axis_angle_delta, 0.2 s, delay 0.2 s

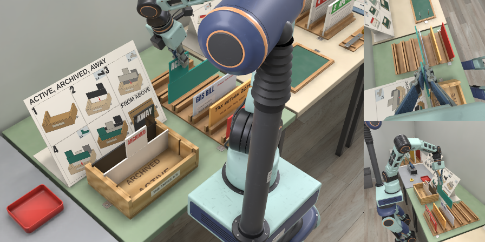R 435 -158 276, 0 -42 -91, -100 -1 0, 4. Base. Camera -480 765 1237, 52 -52 -68, -71 -70 0

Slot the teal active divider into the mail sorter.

position: -4.8 8.5 2.2; rotation: -0.07 0.99 0.08 1.7; gripper: 0.0
base: 0.0 0.0 0.0
